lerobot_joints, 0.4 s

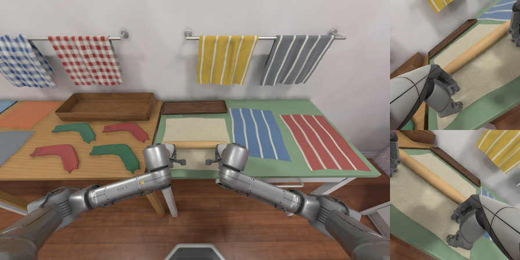R joints 24 34 -56 126 5 -94 69, 511 -116 817, -2 0 -100, 100 0 -2, 38, tips 14 23 134, 25 78 136, 6 78 135, -11 77 131. L joints 28 36 -60 126 7 -93 73, 513 109 816, -1 -1 -100, -100 0 1, 26, tips 15 -30 134, 25 -72 135, 6 -72 135, -11 -67 131. Torso joints 727. Base. Head 0 46. Camera 134 0 1427, 70 0 -72, 0 -100 0
{"right_j1.pos": 24.4, "right_j2.pos": 33.6, "right_j3.pos": -56.1, "right_j4.pos": 126.2, "right_j5.pos": 5.5, "right_j6.pos": -93.7, "right_j7.pos": 68.9, "right_grip.pos": 37, "right_thumb_x.pos": 14.1, "right_thumb_y.pos": 23.4, "right_thumb_z.pos": 134.0, "right_index_x.pos": 24.6, "right_index_y.pos": 77.8, "right_index_z.pos": 135.5, "right_middle_x.pos": 6.4, "right_middle_y.pos": 77.9, "right_middle_z.pos": 135.4, "right_ring_x.pos": -11.2, "right_ring_y.pos": 77.1, "right_ring_z.pos": 131.3, "left_j1.pos": 27.6, "left_j2.pos": 35.6, "left_j3.pos": -60.1, "left_j4.pos": 126.1, "left_j5.pos": 6.6, "left_j6.pos": -92.6, "left_j7.pos": 73.3, "left_grip.pos": 25, "left_thumb_x.pos": 15.2, "left_thumb_y.pos": -30.3, "left_thumb_z.pos": 133.9, "left_index_x.pos": 24.7, "left_index_y.pos": -72.3, "left_index_z.pos": 135.3, "left_middle_x.pos": 6.0, "left_middle_y.pos": -71.8, "left_middle_z.pos": 135.0, "left_ring_x.pos": -10.9, "left_ring_y.pos": -67.4, "left_ring_z.pos": 131.1, "t1.pos": 726.9, "forward.pos": 0.0, "left.pos": 0.0, "turn_left.pos": 0.0, "pan.pos": 0.0, "tilt.pos": 45.8}

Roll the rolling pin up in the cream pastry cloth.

{"right_j1.pos": 24.3, "right_j2.pos": 33.6, "right_j3.pos": -56.1, "right_j4.pos": 126.0, "right_j5.pos": 5.7, "right_j6.pos": -93.6, "right_j7.pos": 68.9, "right_grip.pos": 0, "right_thumb_x.pos": 17.2, "right_thumb_y.pos": 51.9, "right_thumb_z.pos": 125.9, "right_index_x.pos": 23.7, "right_index_y.pos": 60.3, "right_index_z.pos": 131.3, "right_middle_x.pos": 6.4, "right_middle_y.pos": 68.1, "right_middle_z.pos": 132.3, "right_ring_x.pos": -11.1, "right_ring_y.pos": 70.5, "right_ring_z.pos": 131.3, "left_j1.pos": 27.6, "left_j2.pos": 35.5, "left_j3.pos": -60.2, "left_j4.pos": 126.1, "left_j5.pos": 6.9, "left_j6.pos": -92.8, "left_j7.pos": 73.2, "left_grip.pos": 4, "left_thumb_x.pos": 16.6, "left_thumb_y.pos": -44.8, "left_thumb_z.pos": 129.7, "left_index_x.pos": 23.6, "left_index_y.pos": -62.6, "left_index_z.pos": 132.5, "left_middle_x.pos": 6.0, "left_middle_y.pos": -65.9, "left_middle_z.pos": 133.6, "left_ring_x.pos": -10.9, "left_ring_y.pos": -65.8, "left_ring_z.pos": 131.1, "t1.pos": 726.6, "forward.pos": -0.1, "left.pos": 0.0, "turn_left.pos": 0.0, "pan.pos": 0.0, "tilt.pos": 45.8}
